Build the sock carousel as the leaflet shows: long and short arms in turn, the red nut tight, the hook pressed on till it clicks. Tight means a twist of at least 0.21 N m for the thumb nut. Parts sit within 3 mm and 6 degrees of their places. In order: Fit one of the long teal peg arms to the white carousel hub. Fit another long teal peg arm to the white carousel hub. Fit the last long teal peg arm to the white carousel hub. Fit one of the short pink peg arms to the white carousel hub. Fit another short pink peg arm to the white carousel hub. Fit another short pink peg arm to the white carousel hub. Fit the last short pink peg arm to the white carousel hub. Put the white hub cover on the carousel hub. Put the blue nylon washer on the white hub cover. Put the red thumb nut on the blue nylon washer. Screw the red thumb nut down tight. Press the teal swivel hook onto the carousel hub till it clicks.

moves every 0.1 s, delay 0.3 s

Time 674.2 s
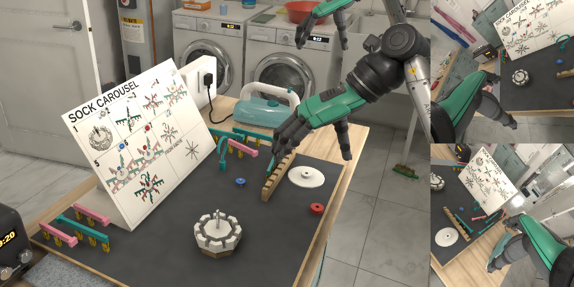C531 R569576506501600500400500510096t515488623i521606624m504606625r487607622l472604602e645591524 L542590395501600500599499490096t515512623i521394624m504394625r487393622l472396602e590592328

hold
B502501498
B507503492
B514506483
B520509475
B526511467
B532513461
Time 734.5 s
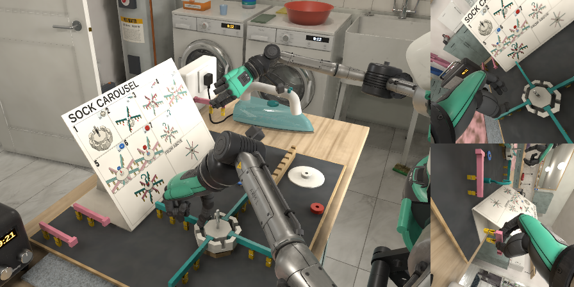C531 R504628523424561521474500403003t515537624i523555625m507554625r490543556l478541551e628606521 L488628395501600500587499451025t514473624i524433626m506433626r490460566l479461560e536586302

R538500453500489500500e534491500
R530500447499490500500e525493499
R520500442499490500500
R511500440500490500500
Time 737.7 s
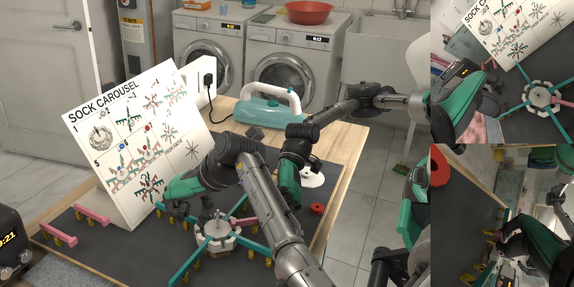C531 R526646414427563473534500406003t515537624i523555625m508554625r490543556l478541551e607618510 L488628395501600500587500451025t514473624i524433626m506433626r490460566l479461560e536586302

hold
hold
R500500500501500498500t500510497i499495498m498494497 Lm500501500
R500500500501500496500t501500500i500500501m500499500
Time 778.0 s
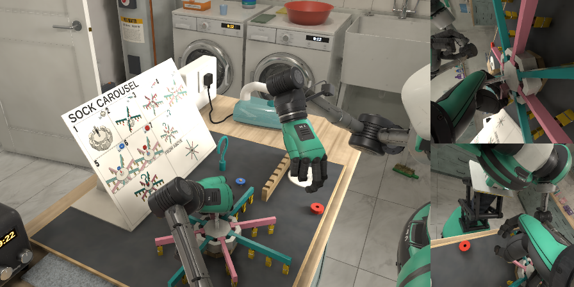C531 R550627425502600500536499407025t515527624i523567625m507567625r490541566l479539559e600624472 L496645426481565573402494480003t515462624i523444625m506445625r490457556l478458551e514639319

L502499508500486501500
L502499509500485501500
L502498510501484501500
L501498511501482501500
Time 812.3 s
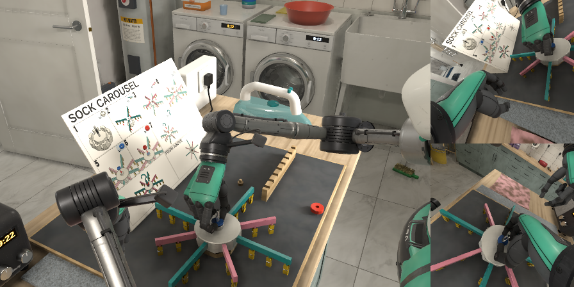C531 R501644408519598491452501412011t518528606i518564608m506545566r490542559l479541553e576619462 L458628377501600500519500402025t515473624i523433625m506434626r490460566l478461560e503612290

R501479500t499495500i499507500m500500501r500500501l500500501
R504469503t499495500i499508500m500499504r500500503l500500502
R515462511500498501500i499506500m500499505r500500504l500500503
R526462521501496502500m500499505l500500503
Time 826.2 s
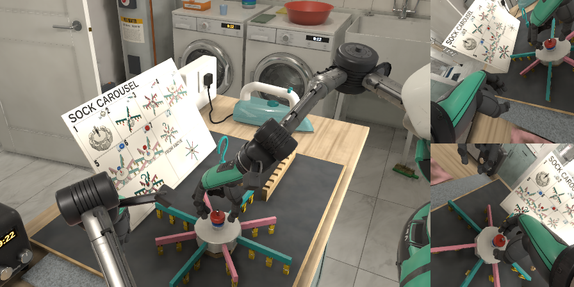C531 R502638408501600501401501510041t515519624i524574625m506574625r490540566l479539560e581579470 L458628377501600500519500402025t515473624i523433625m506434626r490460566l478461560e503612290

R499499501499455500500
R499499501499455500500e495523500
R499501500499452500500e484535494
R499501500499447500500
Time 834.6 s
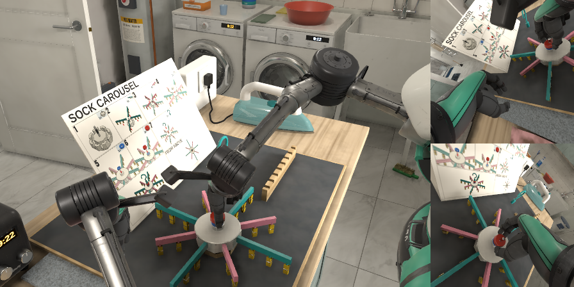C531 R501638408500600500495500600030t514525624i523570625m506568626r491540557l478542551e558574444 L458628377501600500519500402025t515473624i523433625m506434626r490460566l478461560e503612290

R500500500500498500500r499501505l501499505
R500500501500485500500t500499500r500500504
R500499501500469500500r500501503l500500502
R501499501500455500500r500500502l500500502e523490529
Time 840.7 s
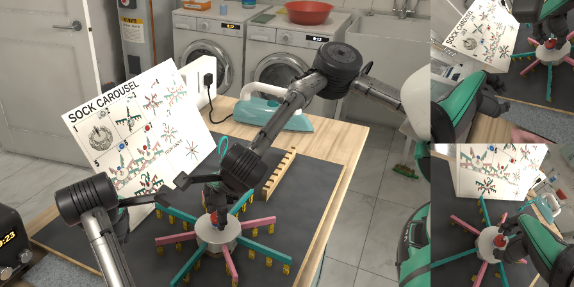C531 R501638408500600500464501593040t515519624i524574625m506574625r490540566l479539559e562571449 L457628377501600500519500402025t515473624i523433625m506434626r490460566l478461560e503612290

R501500501500440500500
R500499501500444501500e533508525
R500498502499451501500
R500499501499456501500e514508510
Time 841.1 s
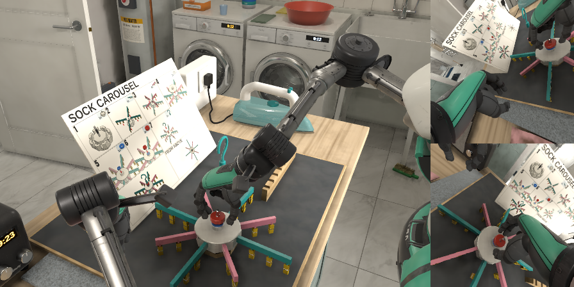C531 R501638408502600500407502536040t515519624i524574625m506574625r490540566l479539559e577572464 L458628377501600500519500402025t515473624i523433625m506434626r490460566l478461560e503612290

R499501501499458500500
R498500501499458500500
R498499501499457500500e491540502
R500500501499452500500e483548496
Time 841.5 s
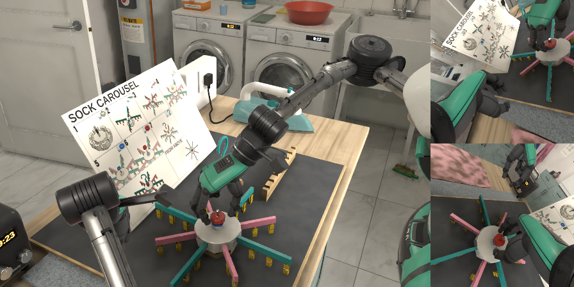C531 R502638408501600501407501464040t515519624i524574625m506574625r490540566l479539559e587575472 L458628377501600500519500402025t515473624i523433625m506434626r490460566l478461560e503612290

R500502501500447499500t500502500i500498500m500498500
R500501499500443499500t500505500i500495500m500495500
R500500498500442499500
R500500498499448499500t500504500i500495500m500495500
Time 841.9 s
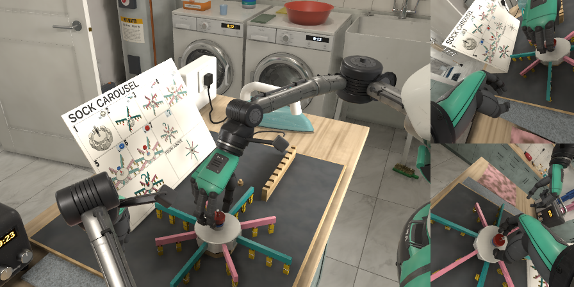C531 R501638409500600501447501415040t515519624i524574625m506574625r490540566l479539559e583589472 L458628377501600500519500402025t515473624i523433625m506434626r490460566l478461560e503612290

R500500498500457499500t500504500i499500500m500495500e468498469
R501500499500474499500i500501500m499500500
R501499500501492499500t499500500i500498500m500499500
R501499501501512500500t500504499i500495499m500498499r500500499l500500499
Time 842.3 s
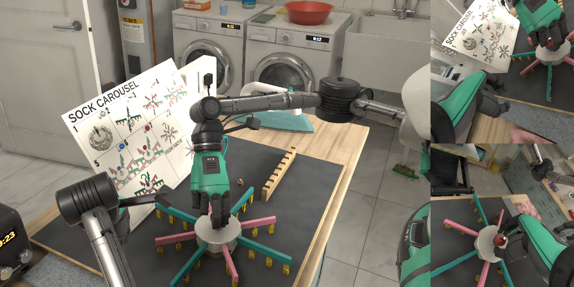C531 R501638409499600500523500403030t515524624i524570625m506569625r490540566l479539559e569595461 L457628377501600500519500402025t515473624i523433625m506434626r490460566l478461560e503612290

R501499501501529500500t500506499m500496499r500500497l500500497
R500500502500545500500t501507498i499496499e533499531
R500500501499554501500t502508498i499496499m500495498r500500497l501500497
R501499501499557501500t502508498i499494499m500495498r500500497
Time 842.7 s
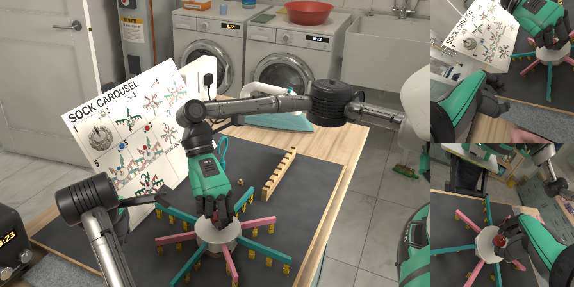C531 R501638408500600500538500408027t515526624i524568625m506568625r490540566l479539559e565595457 L457628377501600500518500402025t515473624i523433625m506434626r490460566l478461560e503612290

R501499501499556501500t502510498i499493499m500494498r500500497l501501498e535484523
R500498500499553501500t502511497i499492498m500493498r500500497l500500498
R501498499499549501500t502512497i499491498r500500497l500500498
R501499499499547501500l500500498
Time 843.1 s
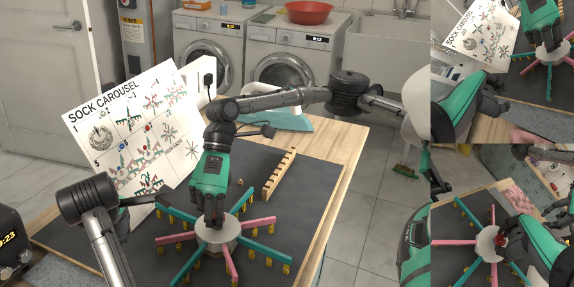C531 R501638409501600501460501408024t515528624i524568625m506567625r491540561l479539555e582591472 L458628377501600500519500402025t515473624i523433625m506434626r490460566l478461560e503612290

R501499499499546501500t502515496i499490498m500492498r499501498l500501498
R500499499499546501500
R500499498500549500500m500492497l500501499
R500499498500554500500t503513496i498492497m500493497r500501499l500501499
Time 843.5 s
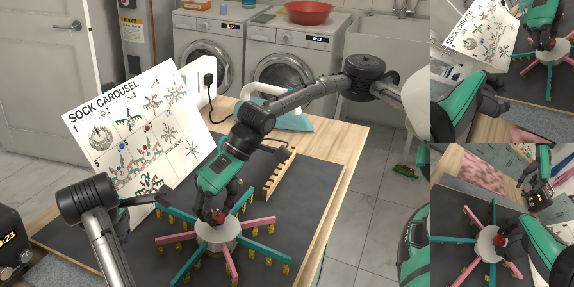C531 R501639409501600500410501456023t515528624i524567625m506566625r491540558l479540553e587584474 L458628377501600500519500402025t515473624i523433625m506434626r490460566l478461560e503612290

R500499498500558500500t503512497i498493498m500494498
R500499498500560500500t503511497m499495498r500501499e459493467
R499499498500560500500r500502499
R500499498500560499500e461490456
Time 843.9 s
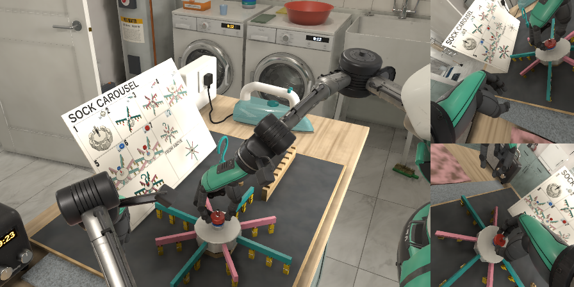C531 R501639408501600499404501528023t514528624i524566625m507565625r490541557l478541551e577581467 L458628377501600500519500402025t515473624i523433625m506434626r490460566l478461560e503612290

R500499498500555499500t501506499i500497499m500497499r500501500e469483457
R500499499501547499500t500501500i501500500m501500500r500499500e477479460
R500499499501533499500t500499500i500501500m501501500e485484470
R500499499500516499500t501499500i500502500m500502500r500499500
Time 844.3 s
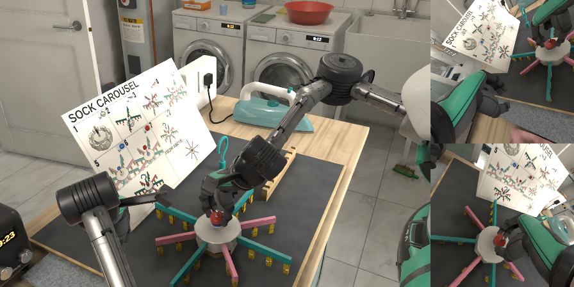C531 R501639408500600498449501586023t514528624i524567625m506565625r490543556l478541551e565579455 L458628377501600500519500402025t515473624i523433625m506434626r490460566l478461560e503612290

Rt501498500i499503500m500502500
Rt501497500i500503500m500502500
R501499500500500500500t501494500i500505500m500506500r500500503l500499501
R501500499r500499503l500498505
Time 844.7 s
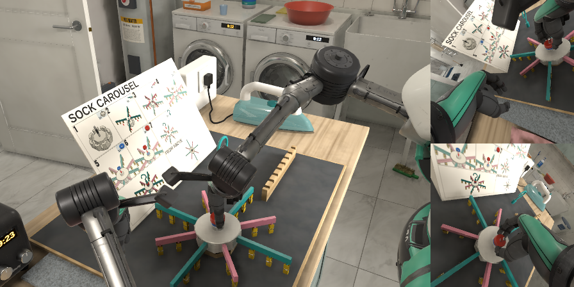C531 R501638408500600500495500600028t514526624i524568625m506568625r490542556l478541551e558573444 L458628377501600500518500402025t515473624i523433625m506434626r490460566l478461560e503612290

Rr500499507l500499504
hold
R500500500500493500500r500500504l501500502
R500499500500479500500r500500502l500500502
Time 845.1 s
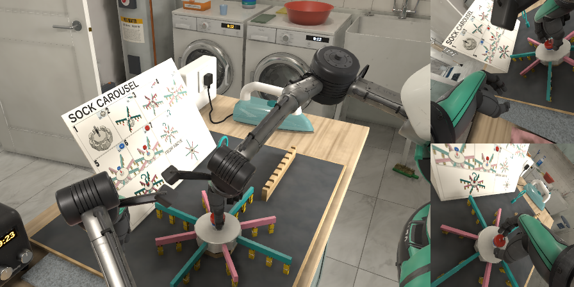C531 R501638408500600500495500600039t515520624i524574625m506574625r490541559l478540554e558573443 L458628377501600500519500402025t515473624i523433625m506434626r490460566l478461560e503612290

R501499501500463500500r500500502l500500502e517491522
R501499501500451500500l500500502
R501499501500444500500e533494537
R501499501500441500500l500500501
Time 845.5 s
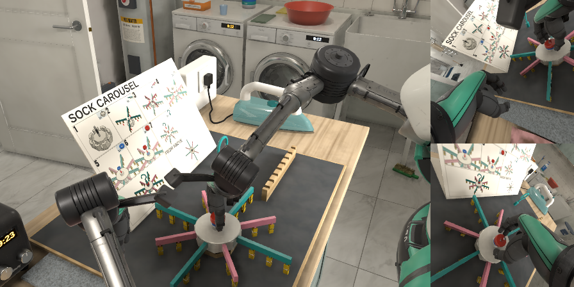C531 R501639408500600500482500598040t515519624i524574625m506574625r490541564l478540556e560572446 L457628377501600500519500402025t515473624i523433625m506434626r490460566l478461560e503612290

R501499501500440500500l500500501e541505539
R501500501500440500500
R501499501500443501500e534509527
R500499501499450501500l501499501e525506518
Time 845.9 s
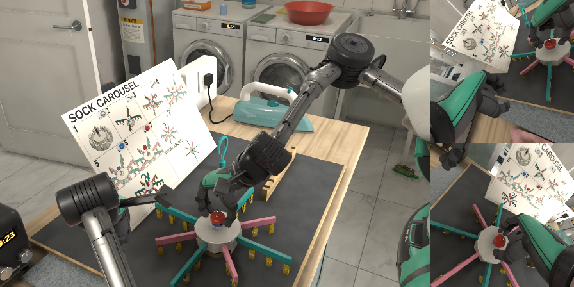C531 R501638408501600500413501549040t515519624i524574625m506574625r490541566l478540558e576571464 L458628377501600500519500402025t515473624i523433625m506434626r490460566l478461560e503612290

R499498502499456501500
R499500502499458501500
R499500501499458500500
R499500500499458500500e493536503
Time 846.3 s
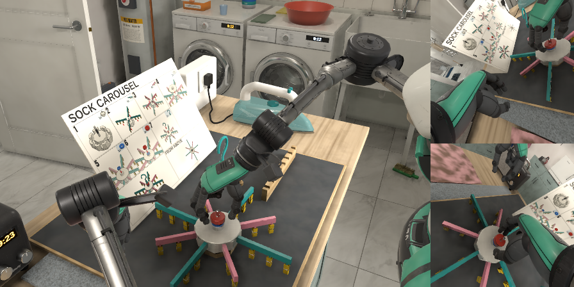C531 R502638408501600501403501474040t515519624i524574625m506574625r490541566l479539560e587574472 L458628377500600500519500402025t515473624i523433625m506434626r490460566l478461560e503612290

R499500500500453500500e483547497
R500502501500448499500t500501500i500499500m500499500
R499500500499443499500t500505500i500495500m500495500
R500500498499441499500m500495500
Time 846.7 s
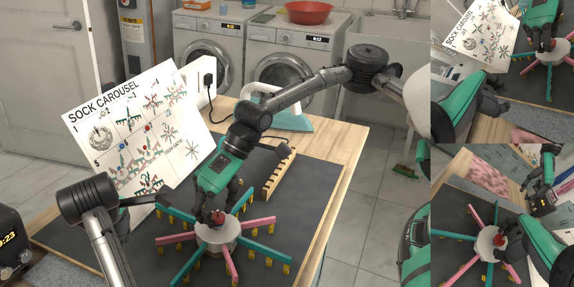C531 R501638408500600501436501423040t515519624i524574625m506574625r490540566l479539560e584588473 L458628377501600500519500402025t515473624i523433625m506434626r490460566l478461560e503612290

R500500498500446499500i500495500m500495500e460504466
R500499498500455499500t500503500i499500500m500495500
R500499499500471499500t500503500m500499500
R501500500t500503501i500501500
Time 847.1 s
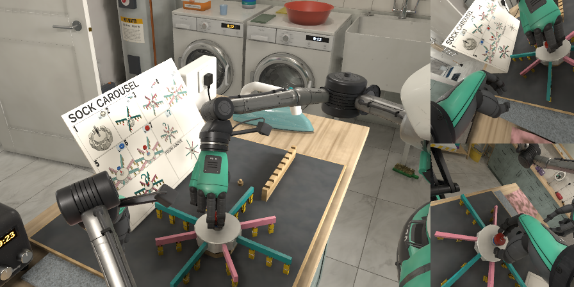C531 R501639409499600500511500401031t515524624i524570625m506570625r490540566l479539560e569595462 L457628377500600500519500402025t515473624i523433625m506434626r490460566l478461560e503612290

R501500501501508500500t500501500i500498500m500498499
R501499501501526500500t501505498i500495499m500495498r500500499l500501498
R501499501500542500500t501509497i499494499m500493498r500500497l501500497e531497530
R501500501500553500500t501510497i499494498m500493498l501500497
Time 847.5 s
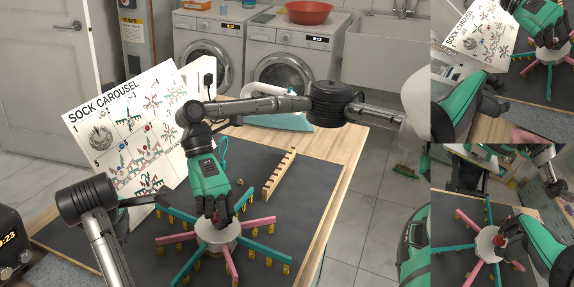C531 R501638408500600499543499410028t515526625i524570626m506569626r490540566l479539560e565595457 L457628377501600500519500402025t515473624i523433625m506434626r490460566l478461560e503612290

R501499501500557500500t502511497r500500497l501500497
R501499501499556501500t502512497i499493498m500493498r500500497e536485524
R501499500499553501500t502513497m500492498l500500498
R501498500499550501500i499492499r499500497l500500498
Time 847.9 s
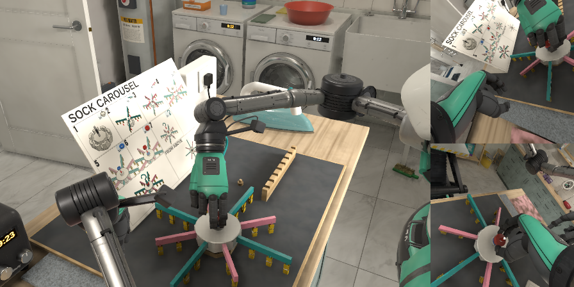C531 R501639408501600501483501402024t514528623i523568625m506566625r490540563l479539557e578593469 L457628377501600500519500402025t515473624i523433625m506434626r490460566l478461560e503612290

R501498499499548501500l500500498
R501499499499546501500i499492498m499492497r500501497l500501498
R501499499499546501500
R501499498500548500500
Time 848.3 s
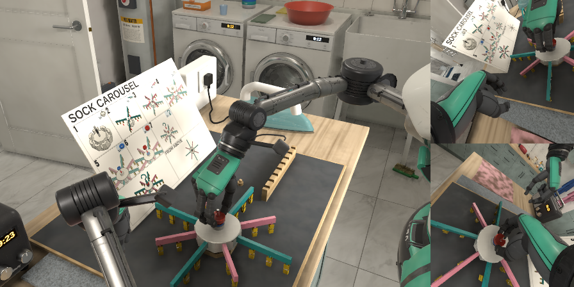C531 R501639409501600501421501439023t515529624i523568625m507566625r490540560l479539554e587585474 L458628377501600500519500402025t515473624i523433625m506434626r490460566l478461560e503612290

R500499498500553500500t502512497i499493499m500493498r499501499l500501499
R499499498500557500500
R500499498500559500500e459492467
R500499498501560500500t502512497i499494498m500494498r500501499l500501499
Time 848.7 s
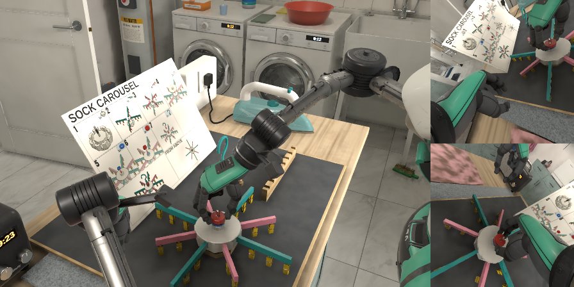C531 R502639408501600499400501494023t515528624i523567625m506565625r490541557l479540552e584582472 L458628377501600500519500402025t515473624i523433625m506434626r490460566l478461560e503612290

R500499498501560499500t502510497i500495498m500495498e460494458
R500499498501557499500t501506499i500497499m500497499e466487456
R500499498501549499500t500501500i500499500m500499500r500500501l500499501e475485461
R500499498501536500500t501500500i499501500m500501500r500499501e484487470
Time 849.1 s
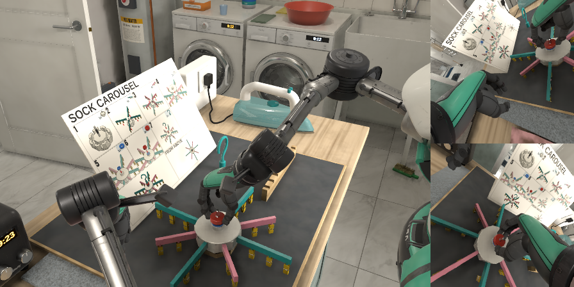C531 R501639408500600499436501577023t514528624i523567625m506565625r490542556l478542551e565579456 L458628377500600500519500402025t515473624i523433625m506434626r490460566l478461560e503612290

R500499499500519500500t501499500i499502500m500501500
Rt501498500i500503500m500502500
Rt501498500m500502500
Rt501494500i500506500m500508499r500500502l501500502
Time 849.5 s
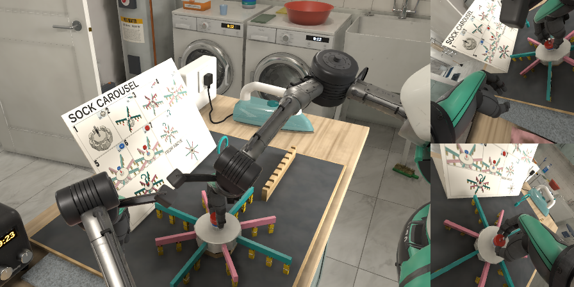C531 R501639408500600500490500599025t513526624i524567625m506566626r490542557l478541552e559575445 L457628377501600500518500402025t515473624i523433625m506434626r490460566l478461560e503612290

Ri500505500m500507499r500499504l501498503
Rt501496500m500504500l501498505
R500500500500496500500
R500500500500482499500r500500502l500500503
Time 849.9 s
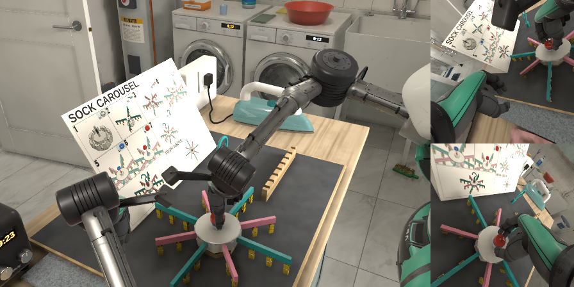C531 R501639408500600500495500600033t514523624i524571625m506570626r490541558l478541552e558574444 L458628377501600500519500402025t515473624i523433625m506434626r490460566l478461560e503612290

R500500500500466499500r500500502e515491519
R501499500500452500500r500500502l500500502
R502499501500445500500r500500502
R502499501500441500500r500500502e537499541
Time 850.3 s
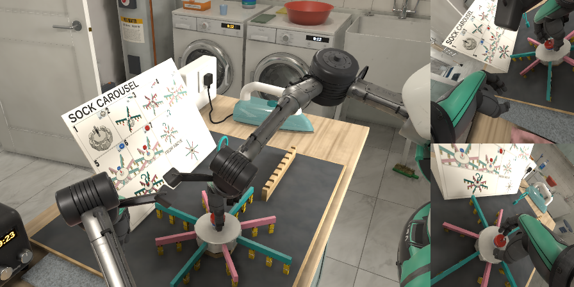C531 R501639408501600500478501598040t515519624i524575625m506574626r490540562l478539558e561573448 L457628377501600500519500402025t515473624i523433625m506434626r490460566l478461560e503612290

R501499501500440501500r500500502
R500499501500440501500e540506535
R501500502500443500500r500500501
R500500502500448500500e527505519
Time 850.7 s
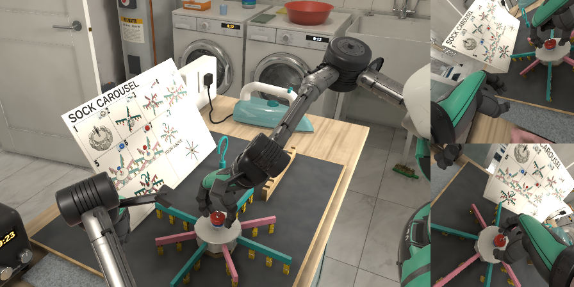C531 R501639408502600500421501562040t515519624i524575625m506574626r490540564l478539559e571572459 L458628377501600500519500402025t515473624i523433625m506434626r490460566l478461560e503612290

R500499501499453501500
R499499501499456501500
R499500501499458500500
R498500501499458500500e494534503
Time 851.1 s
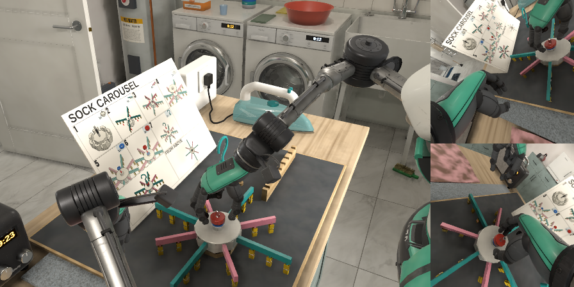C531 R502639408502600501401502485040t515519624i524575625m506574626r490540566l478539559e585574471 L458628377501600500519500402025t515473624i523433625m506434626r490460566l478461560e503612290

R499500501499454499500e486546498
R500502501500448499500m500499500
R500501500500444499500t500505500i500495500m500495500
R500500498500441499500m500495500
